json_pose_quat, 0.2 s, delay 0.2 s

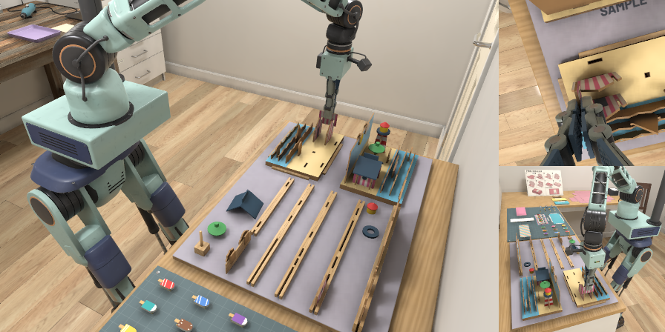R 459 433 107, 0 0 -100, 0 -100 0, 2. Base. Camera 718 -564 662, -37 71 -60, 88 47 1
{"arm": {"position": [0.459, 0.433, 0.107], "rotation": [0.001, -1.000, -0.002, 0.001], "gripper": 0.002}, "base": [0.000, 0.000, 0.000]}

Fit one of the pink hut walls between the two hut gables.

{"arm": {"position": [0.459, 0.433, 0.097], "gripper": 0.000}}
